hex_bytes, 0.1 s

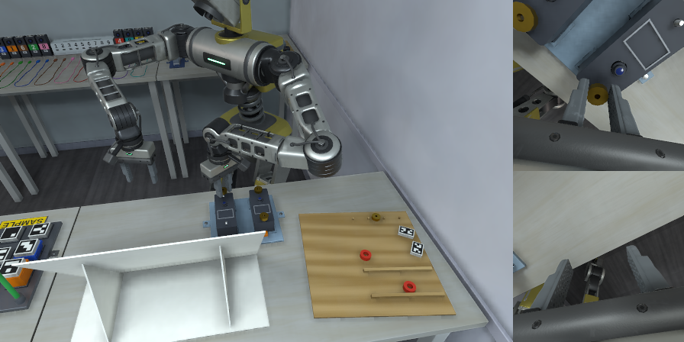R -358 640 761, 0 100 0, -99 0 12, 68. L -116 686 751, 0 100 0, -73 0 -69, 25. Base. Camera 772, -2 63 77, 100 2 0

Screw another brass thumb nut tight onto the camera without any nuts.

8008008008008008006237FF80481C800800800E61800800800
